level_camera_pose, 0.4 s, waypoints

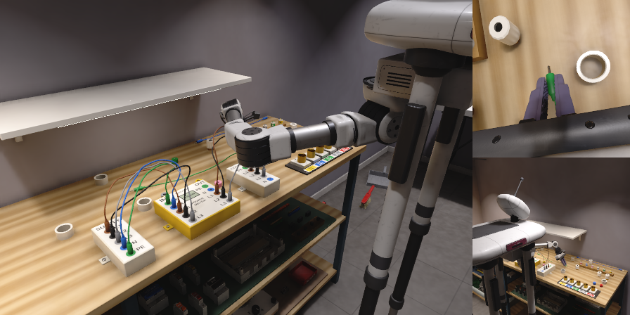R 42 555 1228, 26 88 41, 72 11 -69, 11. Base. Camera 611, 0 43 90, 100 0 0
R511639557526588541572511431011 B500500500

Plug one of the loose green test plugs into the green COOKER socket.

R512631540491599505571510430000
